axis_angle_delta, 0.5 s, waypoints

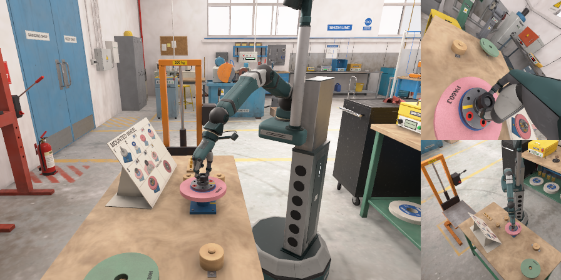R 53 745 133, 0 1 -100, 1 100 1, 22, tips 16 21 125, 16 72 125, 6 45 63. Base. Camera -555 1429 572, 61 -73 -31, -77 -64 0

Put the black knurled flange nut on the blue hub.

position: -0.1 -0.1 -0.1; rotation: -0.85 0.37 0.38 0.1; gripper: 3.4; thumb: -0.1 -1.0 0.0; index: 0.0 1.0 0.0; middle: 0.0 -0.1 0.5
base: 0.0 0.0 0.0
